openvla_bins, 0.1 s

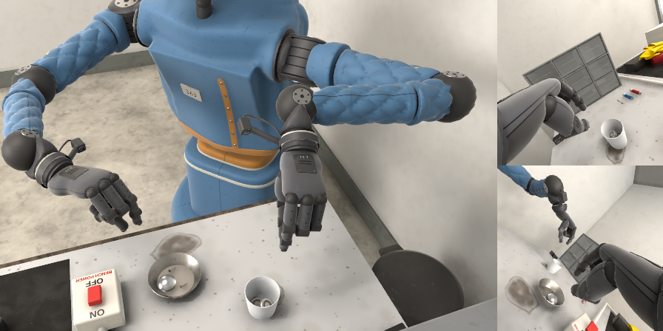R -210 97 755, 52 82 23, 70 -25 -67, 6, tips 17 30 123, 25 63 125, 6 44 75, -13 40 67. L 61 113 696, -13 95 28, -18 -30 94, 8, tips 17 -29 123, 25 -63 125, 6 -44 75, -13 -40 67. Camera 705, 0 -73 -68

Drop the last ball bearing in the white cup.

done
